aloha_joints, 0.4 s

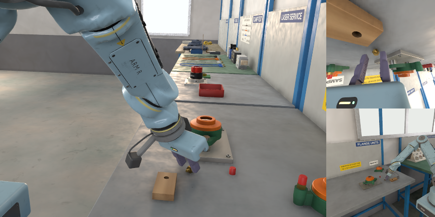R joints 124 53 68 128 -107 36 44, 230 -440 27, 35 -32 -88, 66 75 -1, 29. Torso joints 514. Camera -343 -457 313, 95 11 -28, 12 -99 2
[2.156, 0.917, 1.189, 2.237, -1.862, 0.631, 0.764, 0.40, 0.514]

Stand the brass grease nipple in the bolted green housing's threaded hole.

[2.133, 0.943, 1.162, 2.221, -1.904, 0.634, 0.784, 0.32, 0.514]
